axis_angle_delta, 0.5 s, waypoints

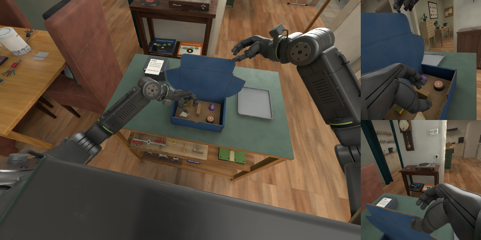R 592 -84 301, 0 73 -68, 100 0 0, 29, tips 12 18 105, 20 60 105, 5 60 105, -8 34 56, -17 32 50. L 473 40 111, -20 -48 -86, -79 60 -15, 30, tips 13 -18 105, 20 -61 105, 6 -60 105, -8 -34 56, -18 -33 50. Base. Camera 119 13 629, 48 10 -87, 20 -98 0

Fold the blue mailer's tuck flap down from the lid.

right position: 0.0 0.0 0.0; gripper: 2.9; thumb: 0.0 0.0 0.0; index: 0.0 0.0 0.0; middle: 0.0 0.0 0.0; ring: 0.0 0.0 0.0; little: 0.0 0.0 0.0
left position: -3.3 1.9 0.2; rotation: 0.11 0.20 0.97 37.3; gripper: 2.9; thumb: 0.0 0.0 0.0; index: 0.0 0.0 0.0; middle: 0.0 0.0 0.0; ring: 0.0 0.0 0.0; little: 0.0 0.0 -0.1
base: 0.0 0.0 0.0
